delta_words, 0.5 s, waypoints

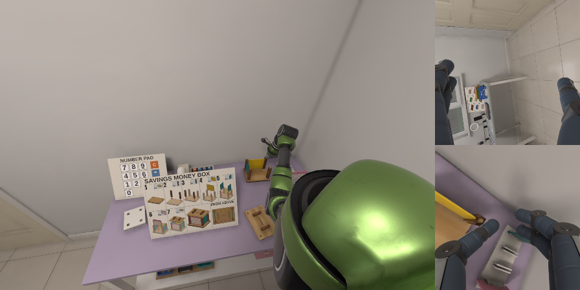R 321 668 745, 12 75 66, 57 -59 57, 20, tips 0 -19 146, 12 18 147, -12 18 147. L -637 633 -27, -85 44 29, 42 90 -15, 126, tips 0 75 145, 12 -74 147, -12 -74 147. Base. Head -35 40. Camera 834, 0 64 77, 100 0 0

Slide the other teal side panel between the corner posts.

R right 45 up 13 away 19 tipnear 13 cw 38 tipleft 38 close 1t500500500i500500499m500500499 L right 0 tipaway 0 B500500500 E505503
